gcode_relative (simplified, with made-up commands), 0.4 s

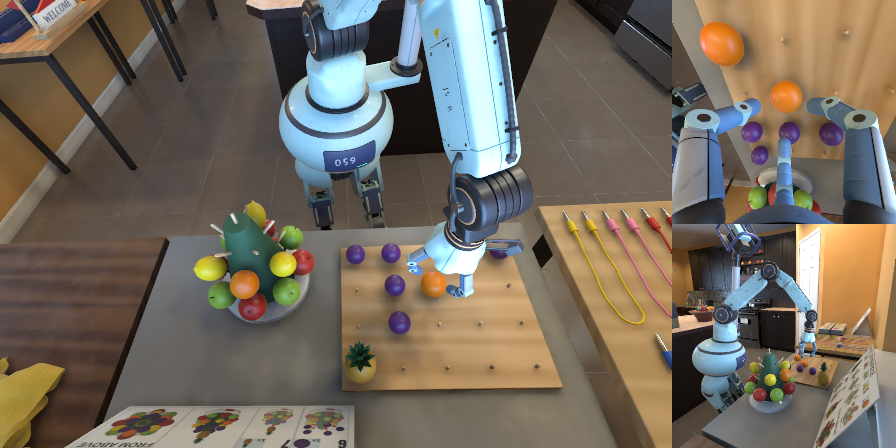R 468 63 863, -13 0 -99, 64 -76 -9, 61, tips 0 -38 146, 33 19 147, -33 20 147. Base. Camera 721 -166 1426, -60 10 -80, 25 97 -7

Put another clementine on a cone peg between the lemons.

G91 G1 X-1.1 Y0.9 Z-31.8 A0.0 B0.0 C0.0 S60.2
